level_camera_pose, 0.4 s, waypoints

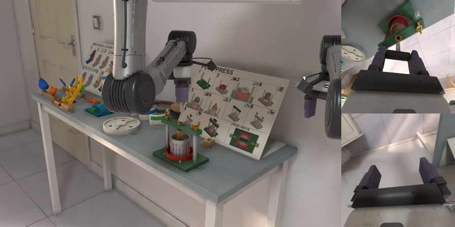R 411 301 797, 3 100 -2, -61 4 79, 94. L 37 316 1037, 0 100 0, 2 0 -100, 55. Base. Camera 549, 0 34 94, 100 0 0
R603575449503600498439504579094 L509579509500600500502500400055 B500500500

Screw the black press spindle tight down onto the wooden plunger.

L508585509500600500526500404045
